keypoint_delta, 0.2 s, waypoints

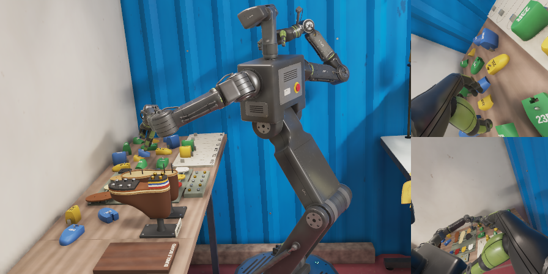R 288 208 2109, -47 40 -79, -88 -8 48, 96, tips 15 -12 123, 21 106 124, 4 106 125, -13 107 122, -28 104 102. L -338 621 2022, -37 93 0, -1 0 -100, 58, tips 15 -10 124, 23 -83 126, 6 -83 125, -10 -41 66, -21 -39 59. Base. Camera 694, -3 29 96, 100 9 0

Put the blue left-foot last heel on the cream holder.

R500500500t500500500 L450493502500500503495500494t500501500i500500500m500500500r500500500l500500500 B500500500
